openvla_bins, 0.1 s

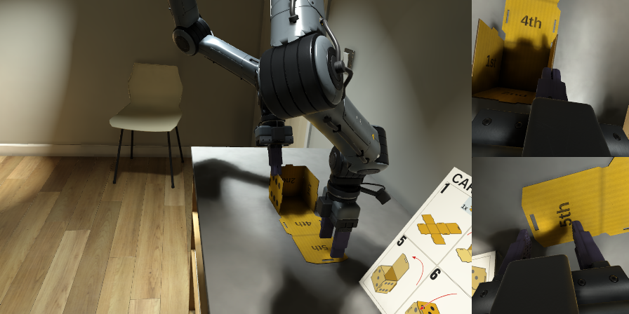R 218 195 913, -8 90 42, -15 -43 89, 60. L 110 39 1094, 5 99 -15, -98 2 -22, 1. Base. Camera 551, 7 -92 -39

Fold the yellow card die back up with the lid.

128 133 129 128 127 127 162 128 128 128 128 128 128 0 128 128 128
